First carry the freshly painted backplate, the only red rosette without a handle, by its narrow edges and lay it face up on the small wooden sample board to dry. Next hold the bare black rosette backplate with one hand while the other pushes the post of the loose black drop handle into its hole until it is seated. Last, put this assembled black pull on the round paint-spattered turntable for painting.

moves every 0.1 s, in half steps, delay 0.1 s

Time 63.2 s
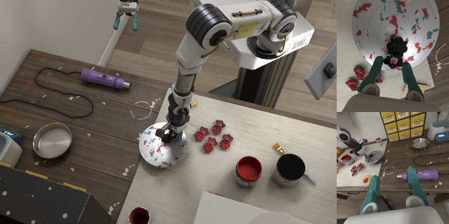C560 R451752485487537408401500514060e483659545 L496794394488599493448500586041e522667409

L502508500500500500510
hold
L502500502500500500519
hold
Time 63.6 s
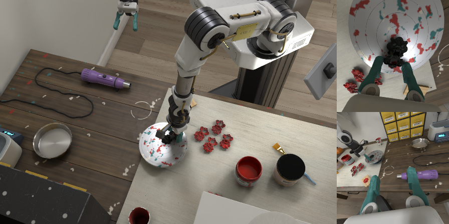C560 R451752485487537408401500514060e483659545 L496796394488599493448500586047e521669408

hold
hold
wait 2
L504492500
L508484502
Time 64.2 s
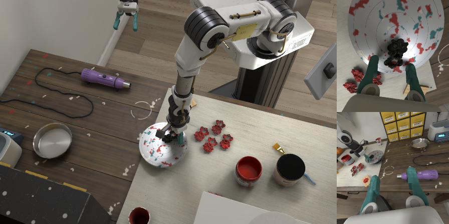C560 R451752485487537408401500514060e483659545 L496796394488599493448500586060e521669409

L512472505
L519462511500500500504
L529454518
L539452524500500500510
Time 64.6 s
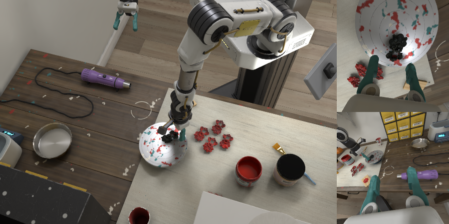C560 R451752485487537408401500514060e483659545 L498790396488599493448500586060e523664410

L552452531
L556454533
L548462527
L533474520
